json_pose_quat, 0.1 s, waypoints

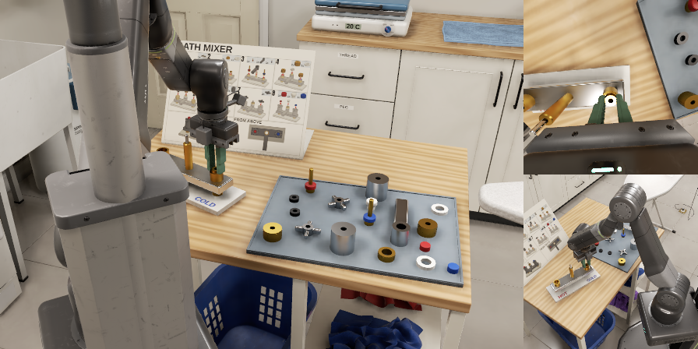R 412 -310 93, 0 0 -100, -88 -48 0, 19. Base. Camera -660 67 737, 78 -36 -51, -42 -91 0
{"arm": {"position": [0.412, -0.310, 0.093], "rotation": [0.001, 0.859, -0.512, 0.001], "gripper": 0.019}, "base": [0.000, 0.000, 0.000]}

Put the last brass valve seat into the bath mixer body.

{"arm": {"rotation": [-0.002, 0.861, -0.509, -0.001], "gripper": 0.052}}
